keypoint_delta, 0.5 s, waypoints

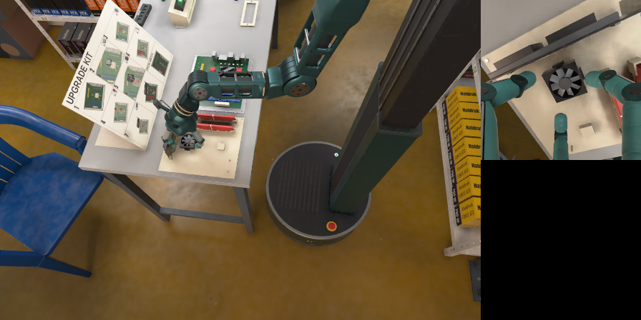R -257 919 503, -11 99 -3, 89 11 45, 69, tips 0 -43 153, 37 21 153, -37 21 153. Base. Camera 968, -8 91 41, 100 9 0

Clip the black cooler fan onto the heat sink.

R501505501493499497500502501t500500500i500500500m500500500 B500500500
